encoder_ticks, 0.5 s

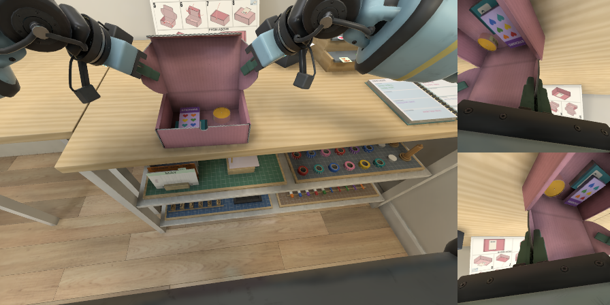R joints 129 40 -80 102 -104 62 28, 637 -101 940, 54 42 -73, -61 79 0, 2. L joints 129 43 -80 101 -102 61 24, 642 126 937, 54 -42 -73, 61 79 0, 2. Torso joints 269. Base. Camera 228 -8 1161, 59 -7 -80, -11 -99 0
3515,2500,1139,3206,865,2758,2370,2,3516,2533,1132,3199,893,2747,2326,2,269,0,0,2048

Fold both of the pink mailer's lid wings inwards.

3565,2410,1080,3247,690,2917,2778,0,3560,2443,1083,3239,704,2912,2742,0,270,0,0,2048
